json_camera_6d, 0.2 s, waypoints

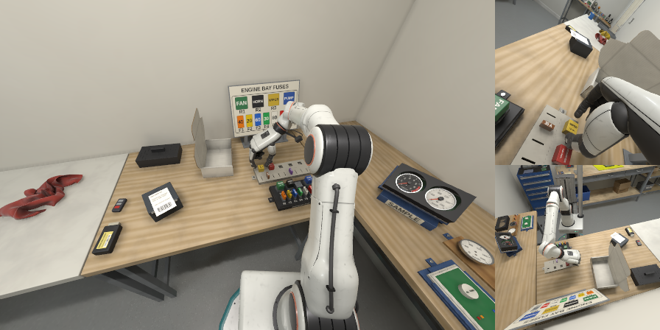R 68 -2 836, 0 72 69, -98 12 -13, 22, tips 21 36 177, 21 97 178, 9 62 105, -14 57 94, -31 56 84. Base. Camera 641, 0 -72 -69
{"arm": {"position": [0.068, -0.002, 0.836], "rotation": [0.181, 0.678, -0.712, -0.983, 0.124, -0.132], "gripper": 0.022, "thumb": [0.021, 0.036, 0.177], "index": [0.021, 0.097, 0.178], "middle": [0.009, 0.062, 0.105], "ring": [-0.014, 0.057, 0.094], "little": [-0.031, 0.056, 0.084]}, "base": [0.000, 0.000, 0.000]}

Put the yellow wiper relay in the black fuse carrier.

{"arm": {"position": [0.067, 0.005, 0.843], "rotation": [0.173, 0.679, -0.713, -0.985, 0.117, -0.127], "gripper": 0.022, "thumb": [0.021, 0.037, 0.177], "index": [0.022, 0.098, 0.178], "middle": [0.009, 0.062, 0.106], "ring": [-0.014, 0.057, 0.093], "little": [-0.031, 0.056, 0.084]}, "base": [0.000, 0.000, 0.000]}
